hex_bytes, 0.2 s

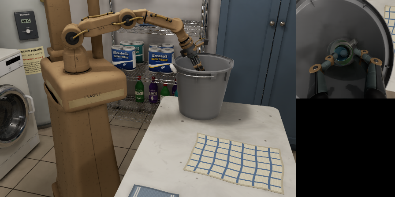R 238 442 1210, 53 85 4, -11 11 -99, 35, tips 0 -25 122, 10 25 123, -10 24 124. Camera 693, 0 44 90, 100 1 0

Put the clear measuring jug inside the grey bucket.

8C87F66228127E480BABE800800800800800800800800800
